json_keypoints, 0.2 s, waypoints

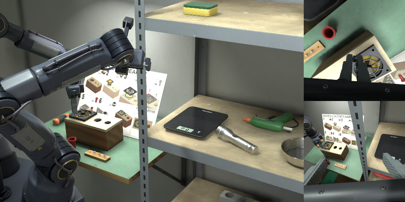R 298 -283 480, 72 48 -50, 51 -86 -9, 110. L 468 177 152, 0 0 -100, 57 82 0, 8. Base. Camera -610 -1095 876, 72 57 -39, 62 -79 -2
{"right": {"points": [211.6, -340.9, 539.8, 265.0, -227.3, 486.2, 331.2, -338.6, 474.1]}, "left": {"points": [468.0, 176.7, 272.0, 476.0, 187.9, 152.0, 460.2, 165.3, 152.1]}, "base": [0.0, 0.0, 0.000]}

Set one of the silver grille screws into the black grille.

{"left": {"points": [476.1, 197.5, 268.5, 480.4, 206.4, 148.5, 471.7, 188.3, 148.5]}, "base": [0.1, 0.0, 0.000]}
